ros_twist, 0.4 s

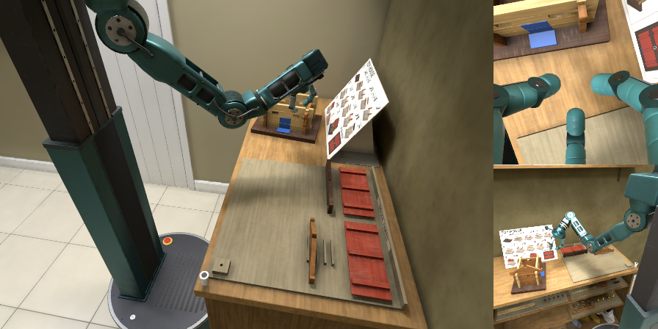R 499 315 211, 9 40 -91, 67 -70 -24, 33, tips 0 -25 153, 21 12 152, -21 12 153. Base. Camera 481 -676 704, -13 77 -62, 99 17 0

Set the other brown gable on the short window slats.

twist: {linear: {x: 0.088, y: -0.257, z: -0.028}, angular: {x: 0.01, y: 0.30, z: -0.65}}
gripper: {position: 0.032}
thumb: {thumb_x: 0.000, thumb_y: 0.000, thumb_z: 0.000}
index: {index_x: 0.000, index_y: 0.000, index_z: 0.000}
middle: {middle_x: 0.000, middle_y: 0.000, middle_z: 0.000}
cmd_vel: {linear: {x: 0.000, y: 0.000}, angular: {z: 0.000}}
